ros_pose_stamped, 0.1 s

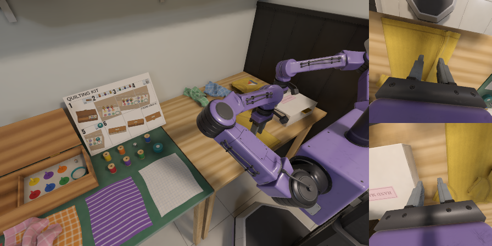R 435 -187 115, -1 4 -100, -1 100 4, 34. L 350 31 98, 0 3 -100, -1 100 3, 34. Base. Camera 7 636 717, 63 -39 -67, -53 -84 -2
right_pose: {position: {x: 0.4345, y: -0.1866, z: 0.1149}, orientation: {x: 0.005, y: -1.000, z: -0.019, w: 0.003}}
right_gripper: {position: 0.0345}
left_pose: {position: {x: 0.3498, y: 0.0307, z: 0.0977}, orientation: {x: -0.004, y: 1.000, z: 0.015, w: 0.002}}
left_gripper: {position: 0.0342}
base: {forward: 0.0000, left: 0.0000, turn_left: 0.000}

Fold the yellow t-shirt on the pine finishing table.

right_pose: {position: {x: 0.4772, y: -0.1862, z: 0.0968}, orientation: {x: 0.005, y: -1.000, z: -0.010, w: -0.001}}
left_pose: {position: {x: 0.3294, y: -0.0090, z: 0.0856}, orientation: {x: -0.004, y: 1.000, z: 0.005, w: 0.000}}
